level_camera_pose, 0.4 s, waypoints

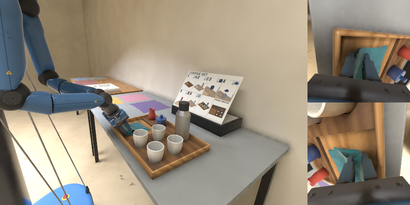R -139 393 729, 42 87 27, -72 50 -47, 22. L -197 394 818, 43 86 27, 73 -50 47, 22. Base. Camera 1233, 1 30 96, 100 -2 0
R465598432542587527428550453022 L451599454543586527573450547022 B500500500

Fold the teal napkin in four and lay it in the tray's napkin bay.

R462591430542587527427550453022 L447591453542587526573451547025
